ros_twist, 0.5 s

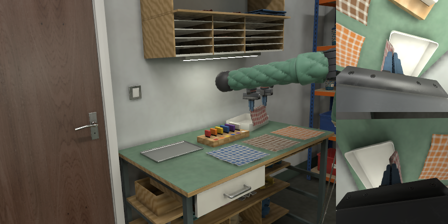R 858 -334 956, -1 0 -100, -97 -22 0, 2. L 811 -125 956, 0 0 -100, 98 22 0, 3. Base. Camera -427 1423 1346, 81 -55 -19, -57 -82 -6

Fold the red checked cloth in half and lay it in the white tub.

right_twist: {linear: {x: 0.085, y: 0.020, z: -0.098}, angular: {x: 0.00, y: 0.00, z: 0.00}}
right_gripper: {position: 0.000}
left_twist: {linear: {x: 0.085, y: 0.020, z: -0.099}, angular: {x: 0.00, y: 0.00, z: 0.00}}
left_gripper: {position: 0.006}
cmd_vel: {linear: {x: 0.000, y: 0.000}, angular: {z: 0.000}}
